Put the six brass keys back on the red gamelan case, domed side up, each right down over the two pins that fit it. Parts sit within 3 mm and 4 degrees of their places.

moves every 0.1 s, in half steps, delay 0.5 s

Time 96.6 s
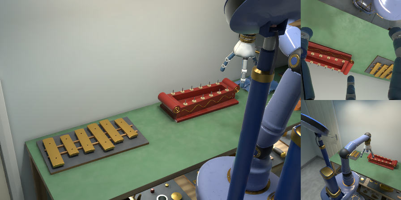C532 R599678576501600500407501464142t500418647i571541647m429541647e623626499

hold
R500496500
R500484500e500484500
R500468500e500466500
R500454500e500456500
R500446500e498456501
R500450500e498458501
R500456500e498458501
R500460500e500458500
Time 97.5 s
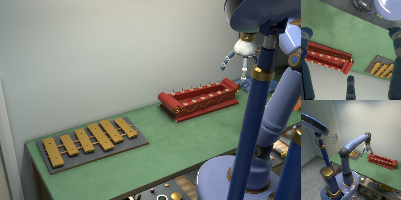C532 R599675576501600500407501464142t500418647i571541647m429541647e623625499

R500460500e500458500
R500458500e500458500
R500458500e500458500
R500464500e502458499
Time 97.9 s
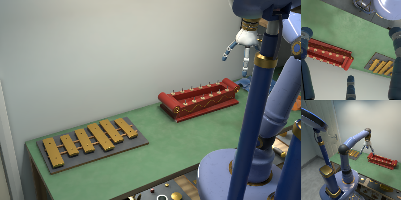C532 R599665576501600500407501464142t500418647i571541647m429541647e622616499

R500476500e504464498
hold
hold
hold
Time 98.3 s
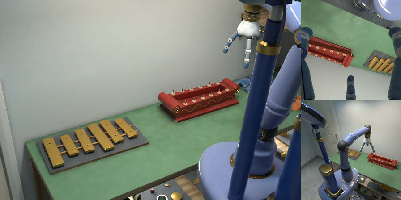C532 R599656576501600500407501464142t500418647i571541647m429541647e622607499

hold
hold
B500501501
B501508506
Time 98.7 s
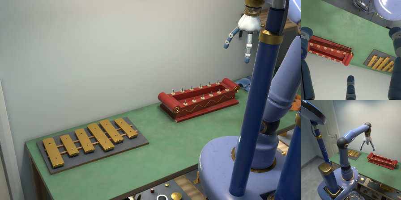C532 R599652576501600500407501464142t500418647i571541647m429541647e623599499

B502520513
B504532521
B504540527
B505545531
B505547532
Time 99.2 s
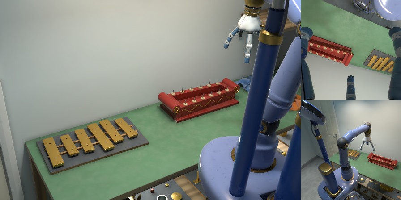C532 R599652576501600500407501464142t500418647i571541647m429541647e623600499

B505546531
B504540527
B503531521
B502520514
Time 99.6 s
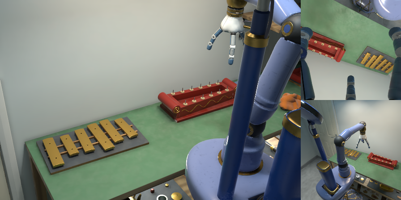C532 R579652571501600500409501457142t500418647i571541647m429541647e610600496

hold
hold
hold
hold
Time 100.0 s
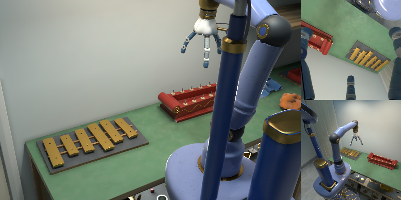C532 R554652563501600500413501450142t500418647i571541647m429541647e591600491

R474518504498516501500t500501500i499500500m501500500
R451536514496534500500t500507500i494497500m506497500
R430552518494544500500t500512500i490494500m510494500
R420558520494548502500t500511500i490494500m510494500
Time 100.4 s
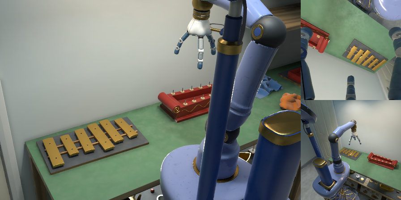C532 R550652562501600500414501448142t500418647i571541647m429541647e586600489

R418562521493552503500t500509499i491495499m509495499
R416562522493554505500t500506500i491495500m509495500
R414562522494558507500t500505500i491495500m509494500
R415562520494560507500t500505500i490494500m510494500
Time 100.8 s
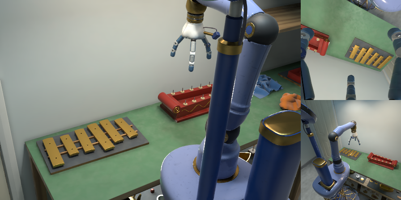C532 R543657563501600498407500463139t500422647i567539647m433539647e581599491

R415562520495564509500t500507500i490494500m510494500
R413562521495566509500t500508500i490494500m510495500
R416562522496566510500t500508500i490494500m510494500
R416562522498568512500t500508500i490494500m510494500e434522514
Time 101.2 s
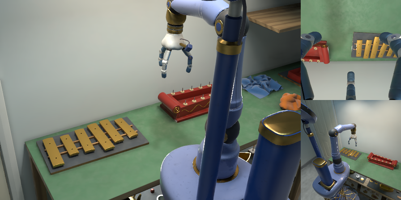C532 R525671567498600493400498501113t500434647i555532647m445532647e562598497

R415562520498570512500t500508500i496498500m504497500
R414562518498570512500t500509500i495498500m505498500
R417562519501568513500t500510500m503499500
R417564519503566512500t500502500i495497499m505497499
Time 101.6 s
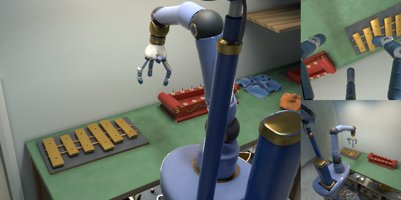C532 R509683571491599491409495541092t500441647i545526647m455526647e545601503

R416566517505566511500t500511498i483490495m517490495
R416566517505564511500t500504500i500499500m500499500e431542490
R417568515505562511500t500508499i494496499m506497499
R418570516506560508500t500499501i508505502m492505502
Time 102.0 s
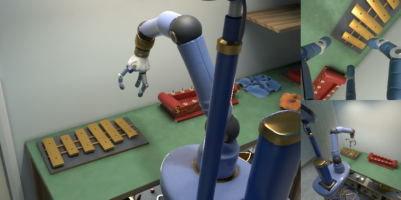C532 R489698576480598497446491584072t500453647i536521647m464521647e531606506

R420572516508556508500
R424576514508552508500
R432580513507548506500
R442580511507542506500
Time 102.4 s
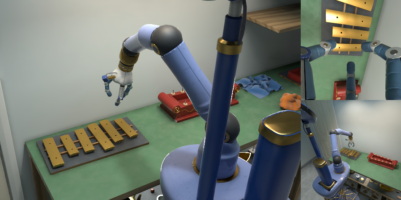C532 R474711579476597509486488598050t500461646i526515644m474515644e517614506

R461572505506530504500i501500500
R481556501504518505500
R494530500503508503500e487524495
R498510501
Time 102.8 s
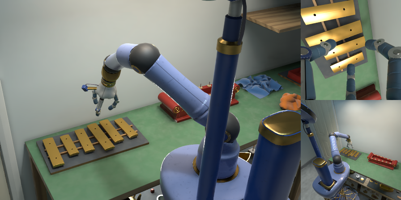C532 R455729584479595524532484593062t500460647i533520646m467520646e501629503

hold
hold
hold
hold
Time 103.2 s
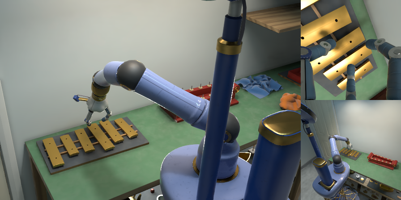C532 R449743585482594530550482585063t500460647i534520646m466520646e491643502

R499498498
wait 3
R507520497500502500500t500501500i499500500
R515540494t500507498i492495498m508495498
R519552494500502500500t500503500i498499500m502499500
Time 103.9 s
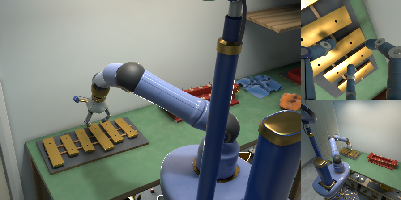C532 R448743585482593531550482584063t500460647i534520646m466520646e490644501

R519552494t500505499i495497499m505497499
R511544495500502500500t500512497i486492496m514492496
R506536498t500502500i497498500m503498500
R502526499t500497501i503502501m497502501
R500518500i508505503
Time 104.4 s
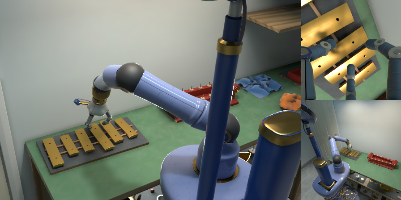C532 R450747584482593531551482584060t500462646i533519646m467519646e490645501

R497512497m490505503
R491510495m488505505
R490510496m486504505
R490512496m485503505
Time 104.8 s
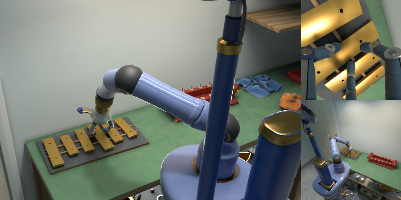C532 R452756584483593531552482583040t500471645i524514644m476514644e489648504

R495516498m484503505
R498520501m484503506
R501522502m483502506
Rt500502500i498498500m488498505
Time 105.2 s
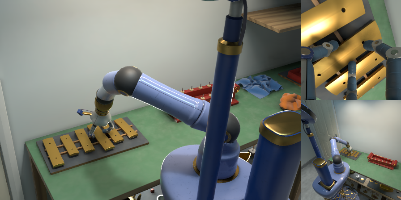C532 R452758583483593532552481583049t500465646i530518647m478517643e488649504

Rt500503500i496497499m494496503
Rt500508498i489493497m502492501
Rt500514496i482490493m509489498
Rt500516494i480489491m513486496
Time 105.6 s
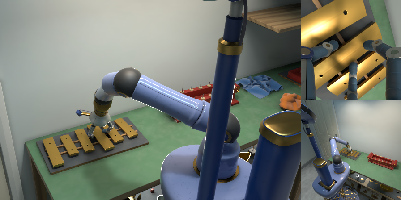C532 R452758582483593532552480583051t500465646i530518647m477520643e488650503

R493516503t500510497i491495497m505489500
Rt500504500i502501502m495495504
Rt500499501i509505505m487502507
Rt500499501
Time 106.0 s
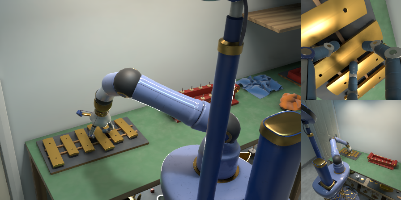C532 R452758583484593532552480583043t500468646i526515646m480518642e488650503

Rt500505499i501500501m491501506
Rt500506499i497498499m492501506
R501508502t500507499i495497499m493501506
R498504501t500508498i495497498m494500505
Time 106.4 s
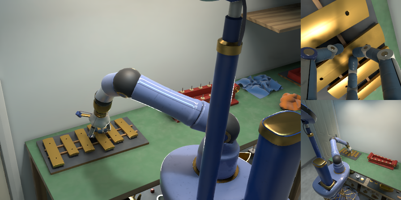C532 R451760582483593532552481583016t500475644i511507641m493509638e488650504

R495500498t500509497i494497498m496499504
R492494497t500510497i494497498m498497503e496504491
R492486497m499497502e498500490
R495480498t500498501i504502502m494500503e501492491
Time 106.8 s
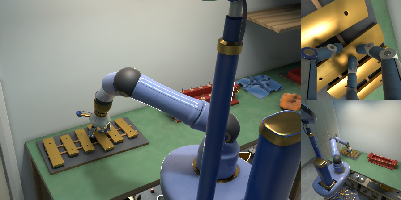C532 R451760582482593532552482583021t500474645i516509644m493508638e488650504

R501476502t500485503i517510505m483509504e504486494
R510478504t500477504i525514506m476513505e506484500
R516484508t500480502i521512503m479511503e508486503
R514492507
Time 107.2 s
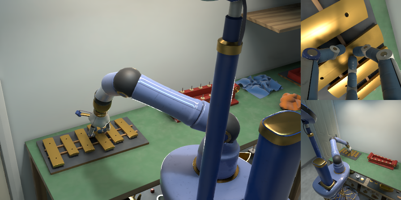C532 R451759582483593531552482583012t500482643i510506641m491509641e488650503

R509496505t500496500
hold
hold
hold
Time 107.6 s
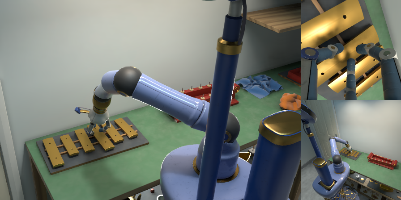C532 R451754582482593531552482583037t500472646i522512645m478513645e489648502

R500508500t500504500i497498500m504498500
R498516501t500506499i493496499m508496498
R498518501t500501500i499499500m502500500
R500518500t500504499i495497499m505497499
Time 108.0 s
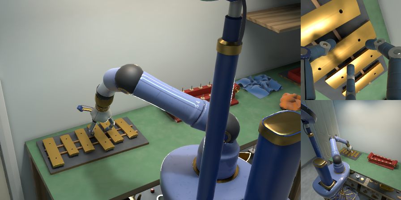C532 R453753583482593531552482583063t500460646i534519646m466519647e490646502

R502518499t500511497i487493496m513493496
R500516500t500502500i497499500m503498500
R500510500t500497501i504502501m497502501
Rt500493503i508504503m494502502
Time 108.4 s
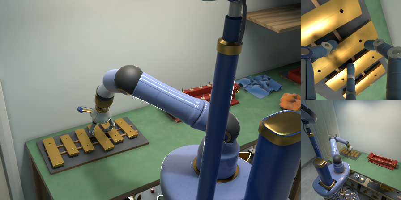C532 R452755583483593531552482583057t500463646i532518646m468518646e489647503

Rt500492503m493502502
Rt500495502m495501502
Rt500499500m495500501
R497502499t500501499
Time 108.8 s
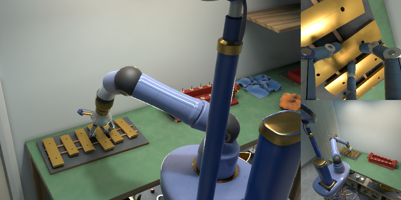C532 R453758583483593532552482583042t500471644i524514644m474516645e489649504

R495504498t500502499m494500501
R494504496
R493504494m495499501
R491504495m495498501
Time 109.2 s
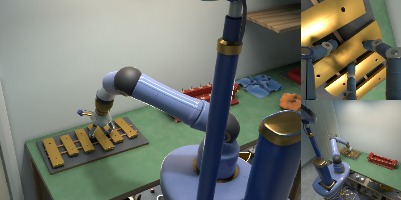C532 R452759583483593531552482583055t500463647i530517647m471518646e488650504

Rm496496501
R494504496m497494501
Rm499493500
hold
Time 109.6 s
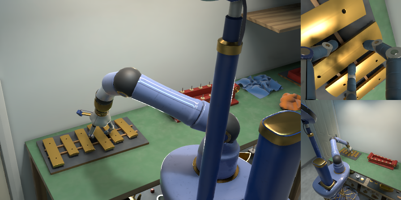C532 R452759583483593532552481583056t500464647i530517647m469520647e488650504

Rm502493499
Rt500503500i498499500m500496499
Rt500504499i494497498m508495498
R497502497t500511497i485492495m516491495
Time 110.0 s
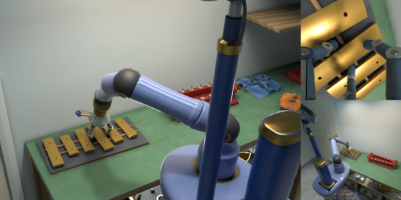C532 R451759583483593532552481583058t500464647i530517647m465521648e488651503

Rt500515495i479488491m524486491
R494500496t500511496i485492494m520488493
R497500499t500496501i511506504m502496500
R501502502t500495502
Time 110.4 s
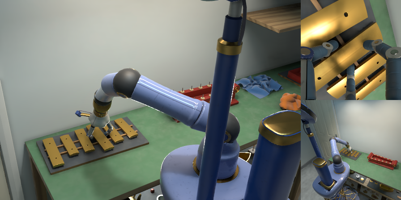C532 R451759583483593532552481583056t500466646i530517647m465520647e488651503

R503502503m501494501
R505504502t500497502m501494500
Rt500499501m501494500
R503504501
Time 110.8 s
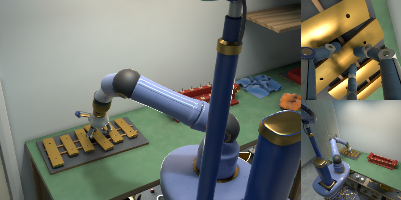C532 R450760582483593531552482583036t500471645i511507640m472521646e488651503

R500504500t500503499i499499500m502496499
Rt500504499i499500500m501497499
Rt500504499
Rt500504499
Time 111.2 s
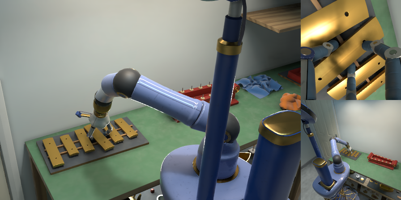C532 R451760582482593531552482583052t500465647i528516646m471518647e488651504

Rt500502499i496498500m500498500
hold
Ri496497500m500498500
Ri496497500
Rt500501500i495497500
R500504500498498501500
Rt500505499i494497498m505496498
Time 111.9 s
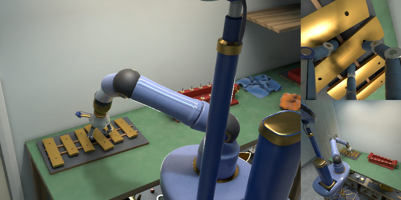C532 R451760582483593531552481583051t500465647i528516646m472518647e488651504

R502504499t500515495i483490492m517489493
Rt500524491i473484485m527484486
R500498500t500526490i472484484m530481484
R501490502t500526490i483490492m531480483
R500478504t500526489i501500504m528478484
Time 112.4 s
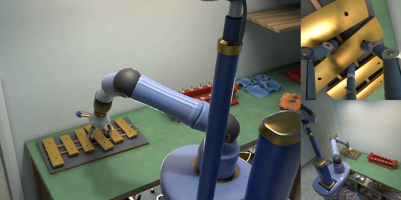C532 R451760583482593532552482583050t500464647i525515647m471517647e488651504

R500464504t500523490i499499501
R507452506m527475483
R519444509i496498497m521472484
R539438521501502502500t500523490i497499498m519471485e517462499
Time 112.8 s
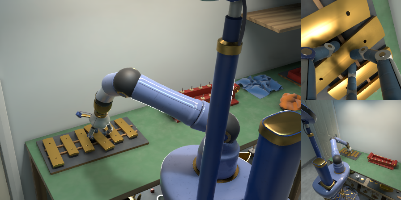C532 R451760582482594531552482584028t500468646i502501634m474519646e488651504

R557444533i499500500m519471484e522460512
R571456542502502499500e529460527
R580464547502502499500
R583478548502502499500t500510497m514494494
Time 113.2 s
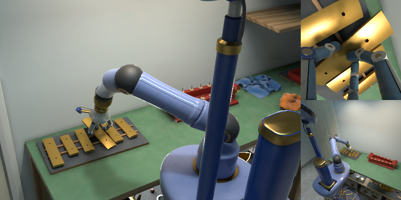C532 R452754583482593531552482584025t500469646i499499635m480522646e489647503

R583480548500504500500t500506500i503504504m510497498
R479502487500500500500t500491506i522515513m490508508
Rt500496503i514510510m496502504
Rt500503499i504504503m503497498
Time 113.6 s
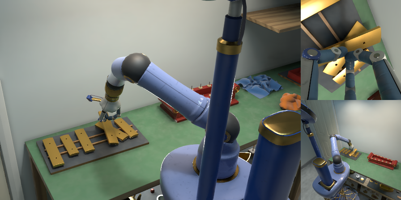C532 R464743591482593532553482583004t500485640i498497633m490503639e494638506

Rt500512495i488494493m514492492
R503500503m513493492
Rt500493503i511506505m489506505
Rt500487505i514509507m486509507
